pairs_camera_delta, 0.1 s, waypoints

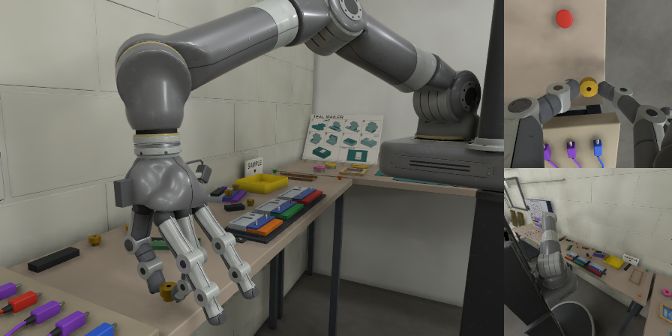R -117 157 469, 3 99 14, 83 5 -55, 21, tips 0 -22 176, 30 116 164, 0 22 178, -30 112 167. Base. Camera 1085, 1 -99 -17

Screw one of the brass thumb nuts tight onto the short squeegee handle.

position x=+5 y=-21 z=+8 rotation rx=+0.0 ry=+0.6 rz=-0.2 grip=-15 thumb thumb_x=+0 thumb_y=+3 thumb_z=-1 index index_x=+0 index_y=-5 index_z=+4 middle middle_x=+0 middle_y=-4 middle_z=-2 ring ring_x=+0 ring_y=+0 ring_z=+0 | base forward=+0 left=+0 turn_left=+0.1
